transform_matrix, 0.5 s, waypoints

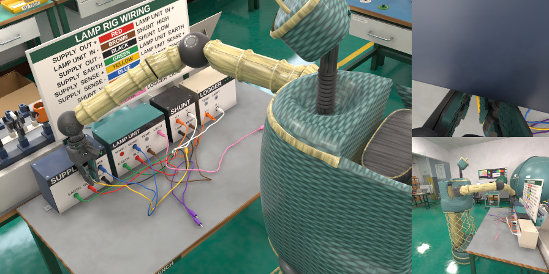R 840 154 892, -12 2 -99, -20 -98 1, 13. Base. Camera -321 911 2064, 50 -61 -62, -81 -58 -8
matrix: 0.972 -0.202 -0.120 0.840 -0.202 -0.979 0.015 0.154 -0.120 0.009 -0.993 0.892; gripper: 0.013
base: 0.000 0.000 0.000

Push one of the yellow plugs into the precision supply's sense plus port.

matrix: 0.973 -0.202 -0.113 0.839 -0.202 -0.979 0.015 0.154 -0.114 0.009 -0.993 0.892; gripper: 0.024
